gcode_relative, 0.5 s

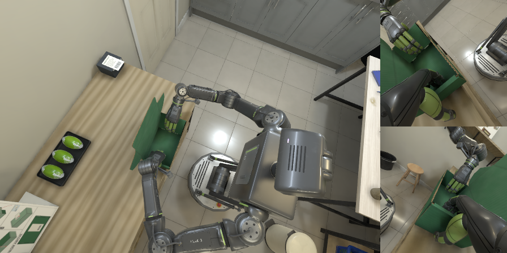R 483 -124 886, -5 21 -98, -4 98 21, 64, tips 15 12 125, 21 89 125, 4 93 126, -12 90 122, -28 89 109. L 472 124 881, 1 29 -96, -1 96 29, 75, tips 15 -1 125, 22 -90 126, 4 -93 125, -12 -93 122, -28 -92 108. Base. Camera 348 190 1885, 5 -32 -94, -92 -39 9

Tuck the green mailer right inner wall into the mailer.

T1 G91 G1 X0.6 Y-3.7 Z-2.0 A-4.4 B-0.9 C0.0 S49.9
T1 M100 (thumb) -0.1 5.9 -0.9
T1 M100 (index) 0.1 -4.4 -0.2
T1 M100 (middle) 0.1 -3.9 -1.0
T1 M100 (little) 0.1 -4.1 0.1
T2 G91 G1 X-1.1 Y3.7 Z-6.5 A1.7 B0.1 C-0.6 S76.8
T2 M100 (index) 0.0 -0.9 -0.5
